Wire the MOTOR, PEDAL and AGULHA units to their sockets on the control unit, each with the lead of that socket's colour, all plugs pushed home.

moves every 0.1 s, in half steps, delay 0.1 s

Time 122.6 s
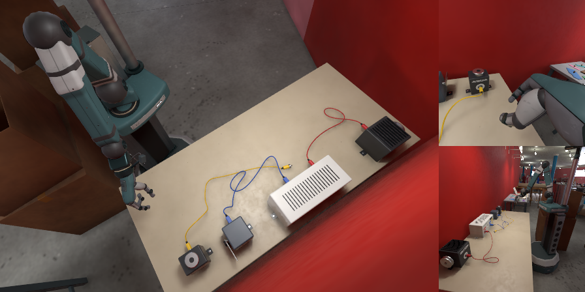C564 R405710296544588483464500407016t515525624i515569626m506543574e379591379

R360484478498540496500
R389488486498532498500
R420492492500522500500
R455496496
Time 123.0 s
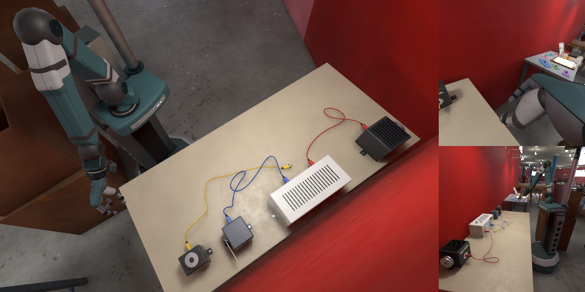C564 R383708292542586472443501418016t515525624i515569626m506543574e376590381

hold
R492500499
hold
hold
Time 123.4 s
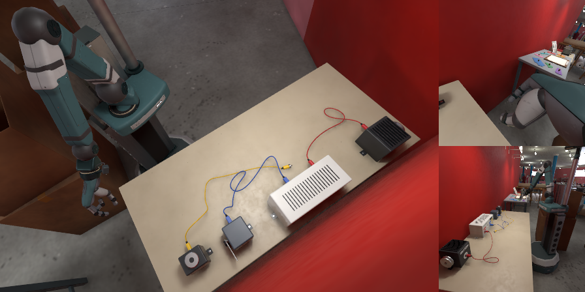C564 R378707292540587470439501420016t515525624i515569626m506543574e375590381

hold
B500500504
B500500517
B500500535
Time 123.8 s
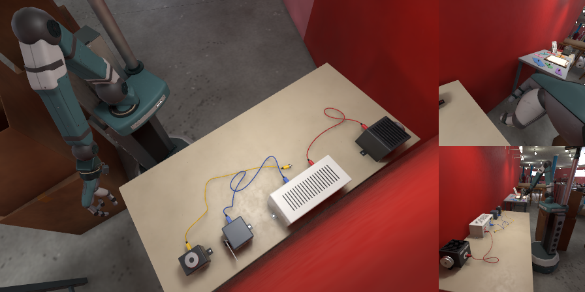C564 R379707292540587471441500420016t515525624i515569626m506543574e375590381

R502500502 B500500552
B500500563
B500500567
B500500566
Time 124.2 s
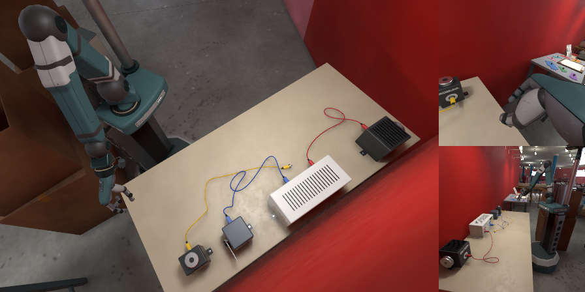C564 R399707296545587478455500411016t515525624i515569626m506543574e380590384

B500500559
B500500547
B500500529
R500500498
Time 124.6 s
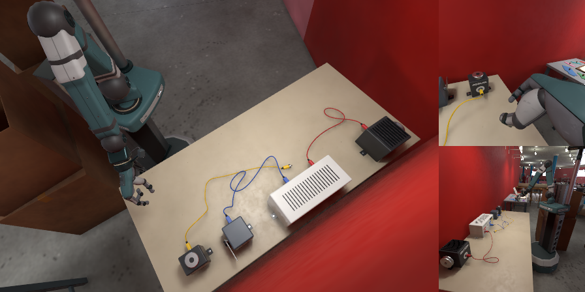C564 R415707302547587484468500405016t515525624i515569626m506543574e383590386

B500500502
B500500501
R500500500 B500500503
B500500505
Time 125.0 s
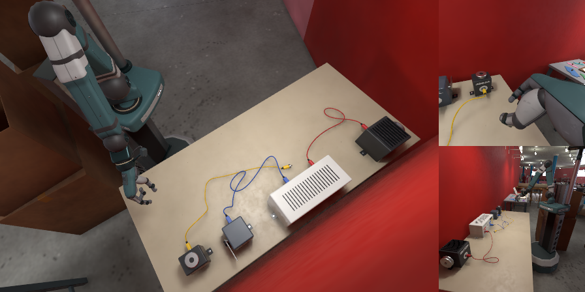C564 R415707302547587485469500405016t515525624i515569626m506543574e384590386

B500500508
B500500509
B500500510
B500500511
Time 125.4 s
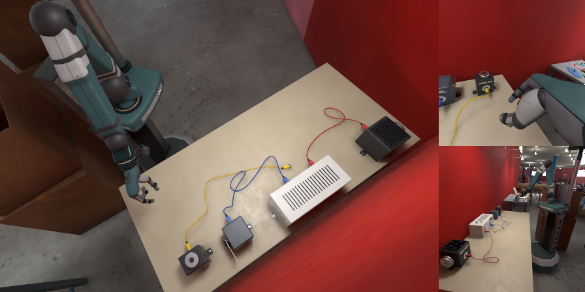C564 R418707303548587486471500404016t515525624i515569626m506543574e384590386

B500500513
B500500514
B500500515
B500500516
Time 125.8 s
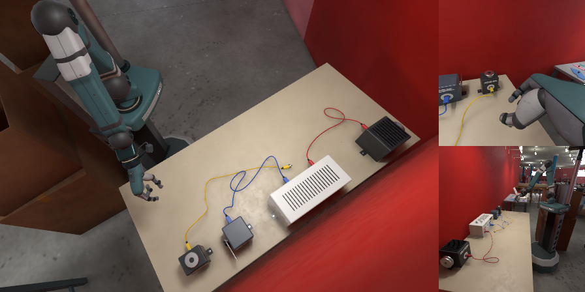C564 R422707306548587488475500403016t515525624i515569626m506543574e385590387

B500500517
B500500517
B500500518
B500500518
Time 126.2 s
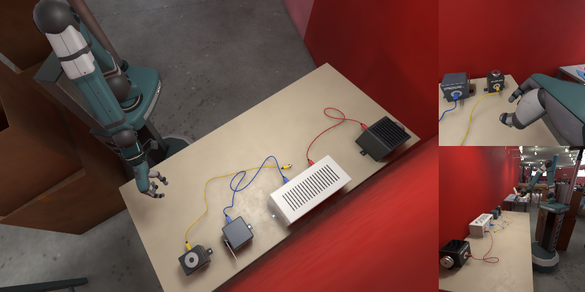C564 R427707309549587490480500402016t515525624i515569626m506543574e386590388

B500500518
B500500518
B500500519
B500500519
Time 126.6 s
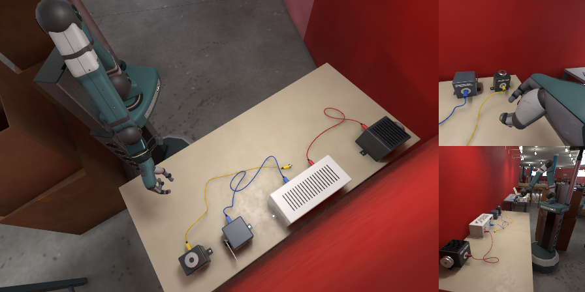C564 R432707312549587492484500401016t515525624i515569626m506543574e387590389

B500500518
B500500517
B500500517
B500500516
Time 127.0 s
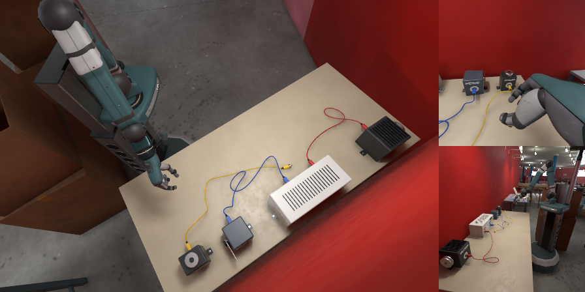C564 R438707316550587495490500401016t515525624i515569626m506543574e389590391

B500500515
B500500514
B500500513
B500500512
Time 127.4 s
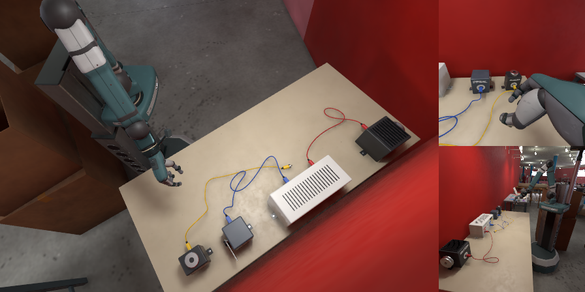C564 R441707319550587497494500400016t515525624i515569626m506543574e389590392

B500500511
B500500510
B500500508
B500500506
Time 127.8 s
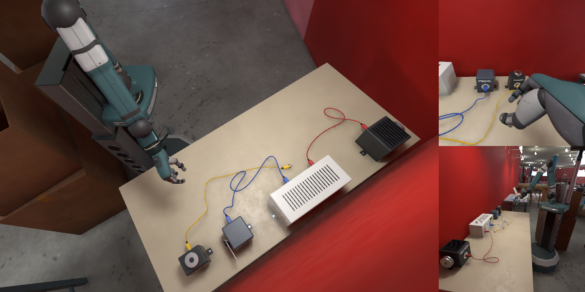C564 R444707321550587499497500400016t515525624i515569626m506543574e390590392

B500500505
B500500504
hold
hold
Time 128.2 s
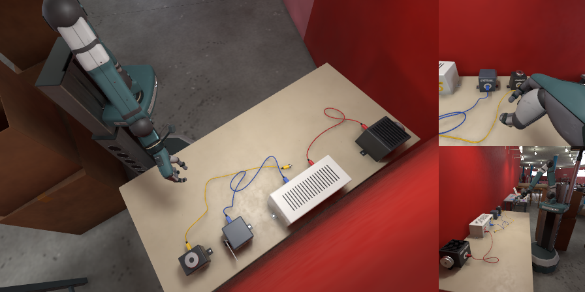C564 R445707322550587499498500400016t515525624i515569626m506543574e390590393

hold
hold
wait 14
R523508503500496498500
R549516506499492494500
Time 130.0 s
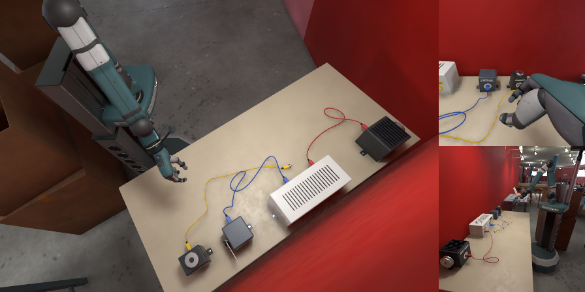C564 R445707322550587499498500400016t515525624i515569626m506543574e390590393

R584528509499488490500
R610536512498486484500
R629544516499486480500
R637548517501488478500
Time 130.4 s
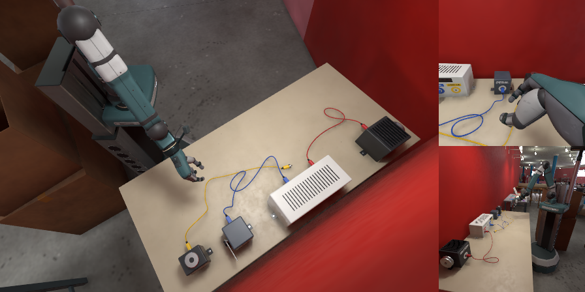C564 R468714325558581504508499400017t515525624i515569626m506543574e404596382

R638548519501490476500
R636548521501490476500
R636550521503490477500
R636550521505490479500
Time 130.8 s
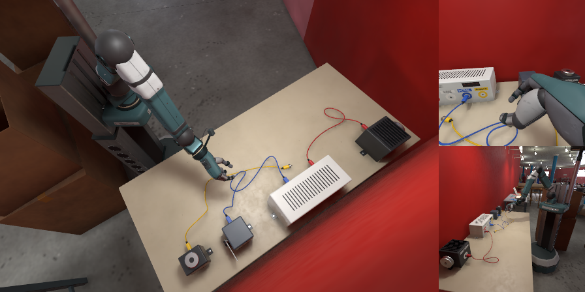C564 R496724329569571510515499401017t515525624i515569626m506543574e424610374

R636552521505492479500
R630554522504490481500
R612554522502490488500
R589550519501492494500
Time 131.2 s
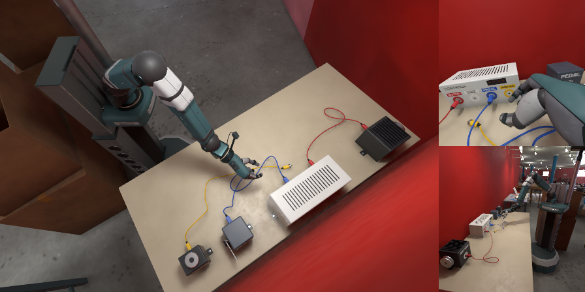C564 R523735333576563517522500402017t515525624i515569626m506543574e440626373

R569548517501492496500
R557548517500494498500
R546544514500494500500
R538534511500496500500
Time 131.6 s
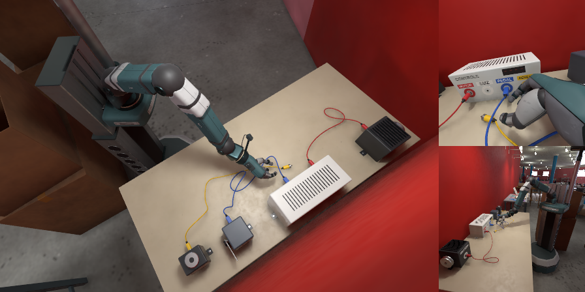C564 R535745337576562521527500404017t515525624i515569626m506543574e448638373

R521518507
hold
hold
hold
hold
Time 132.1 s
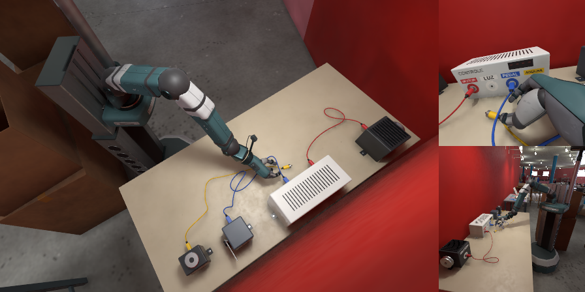C564 R538748338576562522528500404017t515525624i515569626m506543574e450641374

hold
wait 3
R513512504498498500500i500499500
R525522509498496500500
R534530512500496500500t500505499i500495499m500500499
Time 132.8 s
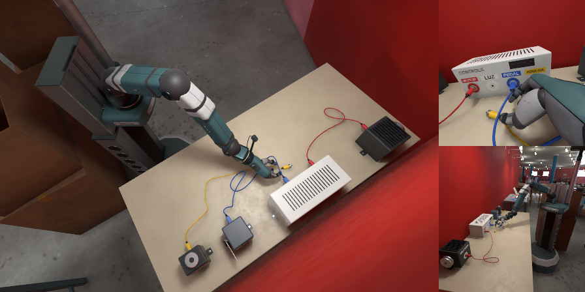C564 R540750339575562523529500404016t515525624i515569626m506543574e451644374

R534530512500496500500t501500500i500499500m500500501
R532526510t500504499i500496499m499500500
R527522509500496500500t501507499i501493499m500500497
R527518507t500501500i500499500m500501500
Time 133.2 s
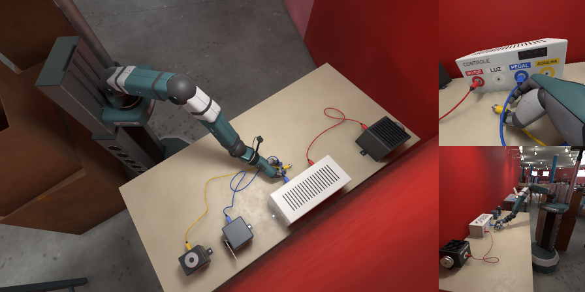C564 R546755341575562525531500405009t515529623i516563625m506543573e454651375

R523516507t500498501i500504501m500500501
R515508506500498500500i499507501m500500502
Ri499506501
Rt499504501i500498501
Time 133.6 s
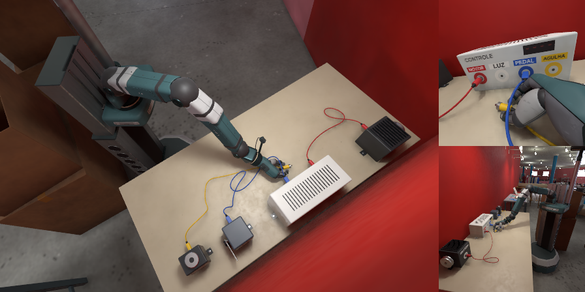C564 R549757342575561525532500405011t516528624i515565625m506543574e455654375

Rt499505500i500496500
Rt499506500i500495500
Rt499506500i500494500
Rt499501500i500497500
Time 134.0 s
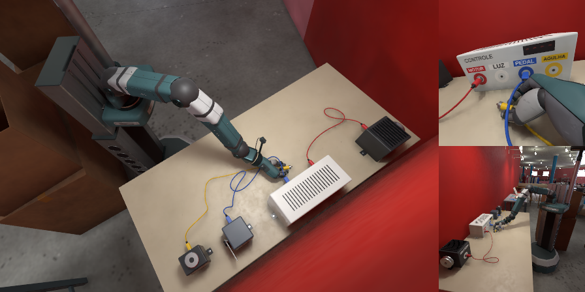C564 R549757341575561525532500405005t516532625i515561626m506543574e455654375

Rt500506498i501494498
Rt500511496i502488496m500500497
Rt501515495i503485495
R490496499498500500500i502486496m500500497
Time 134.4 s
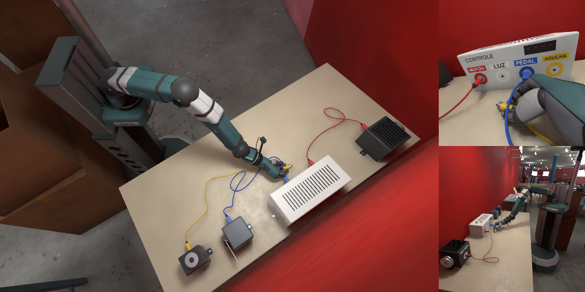C564 R549757342575561525532500405003t516534624i516559626m506544572e455654375

R471490496498502500500t501514496m500500497
R456482490500504500500m500500497
R446478487500506500500t501510498i502490497m500500497
R440478486500506500500t500507499i501493498m500500497
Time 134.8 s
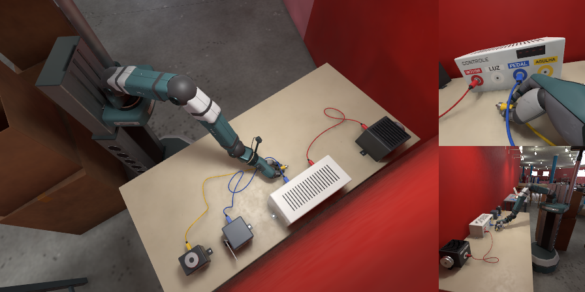C564 R541754340576561523530499405003t515534625i516559626m506544569e452648374

R436476488500506500500t500508498i501492497m500500497
R440478488510512499500t501510497i502490497m500500497
R450482484521518493500t502512496i502489496m500500497
R464488485535526487500t502513496i502488496
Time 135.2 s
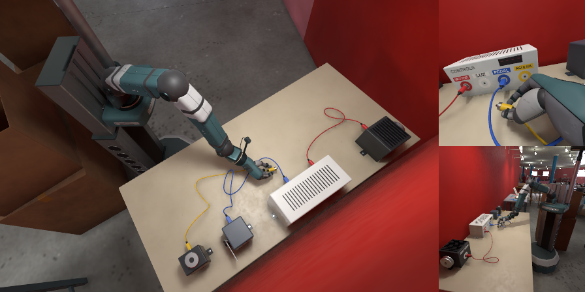C564 R530750337578559521523503403003t515533625i516559626m507544565e449641372

R476492485546532482500t501511497i501489497m500501498
R482496486552536479500t501507498i501493498m500501499
R486496488553538477500t501508498i501492498
R486496488554540479500t502510498i502490497
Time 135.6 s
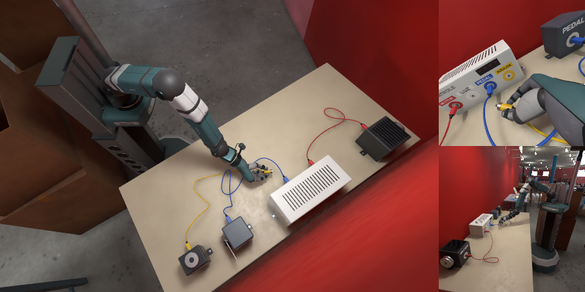C564 R525747334591539516500538408004t515533625i516559626m507545563e446638371

R484494488554540479500t502511497i502489496
R484494488554540479500t502512496i502488496
R486494488552542479500t502513496i501487496
R492496485552542479500t502514495i501487495
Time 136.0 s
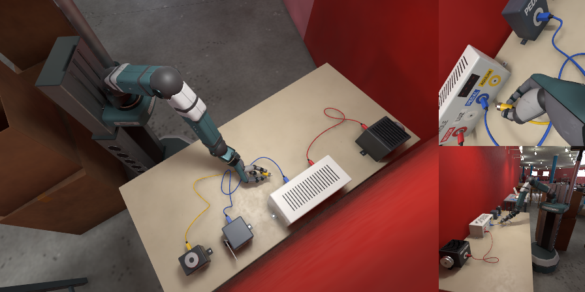C564 R523746331597523503486568428003t515534625i517559626m507545563e445636371

R499500480550542479500t502514496
R511506474544538482500
R522510469538534485500
R524512469531528488500
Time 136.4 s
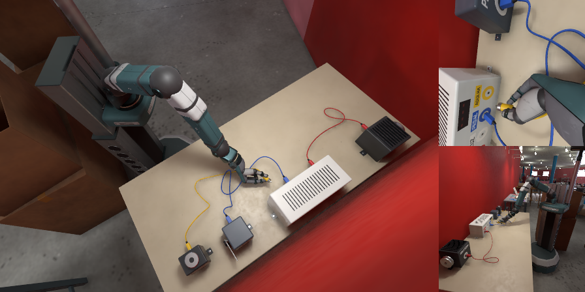C564 R524746326597512481481590460003t515534625i516559626m507545563e445636371

R521510473523522491500
R512506482514512496500t502510497i501490497m500500499
R505502493506506499500t502507498i501493498m500500501
hold
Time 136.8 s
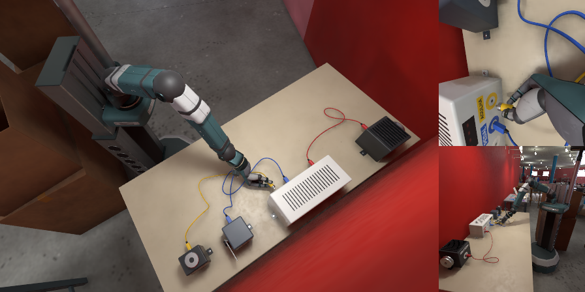C564 R528748321595511469482596477003t515534625i516560626m507545563e447639370

Rm500499502
hold
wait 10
R501498492507504505500
R504496483514508512500
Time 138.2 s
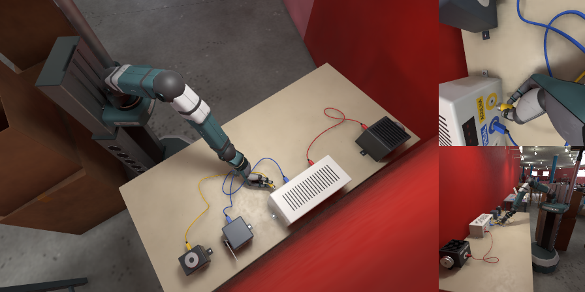C564 R528748321595511469482596477003t515534625i516560626m507544565e447639370

R506496481513508510500t502508498i501492498m500500501
R506498483509506507500
R506500485t502507498i501493498
R506498487501500504500
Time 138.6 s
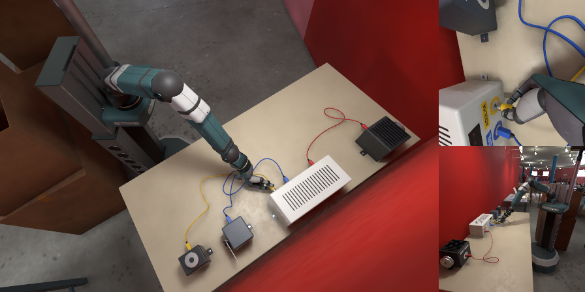C564 R529748317592519466475596486003t515534625i515560626m507544565e446638369

Rt502508498i501491498
R503498496500500500500t502509498i501490497m500501499
Rt503510497i502488496m500501498
Rt503511497i502487496
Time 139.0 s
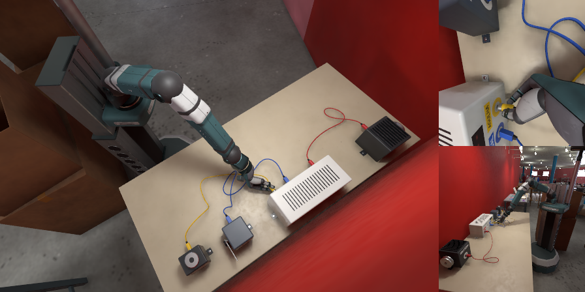C564 R529748316592521466473595486003t515534625i515560626m507544565e446639369

Rt503513496i502486495
R507498491t504521492i504478491
R512496484t505528488i506472487
R516494480498500500500
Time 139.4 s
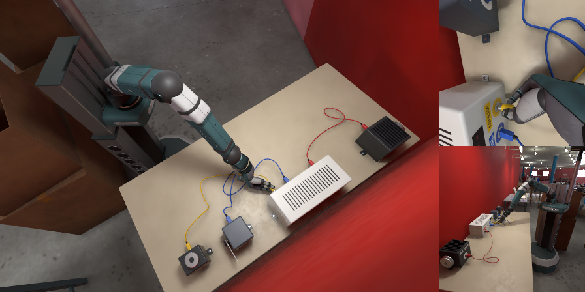C564 R529748316592521466473595486002t514535624i516559626m507545564e446639369

R519494477m500500499
R518494480
Rt505527489
hold
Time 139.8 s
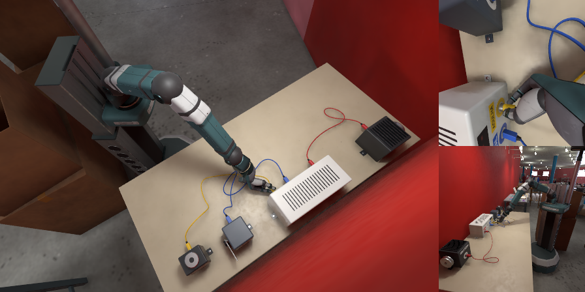C564 R530747314591522466472595486001t513536624i515559626m507545563e446640368

hold
R511498493
R508498497
R504498501
R501498506500500498500
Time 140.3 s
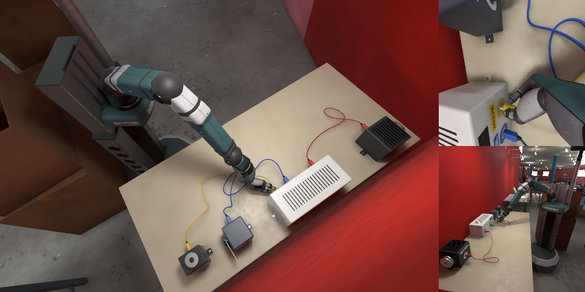C564 R530747314591522466472595486001t512536624i516559626m507545563e446639368

R501498506
hold
hold
R502498504
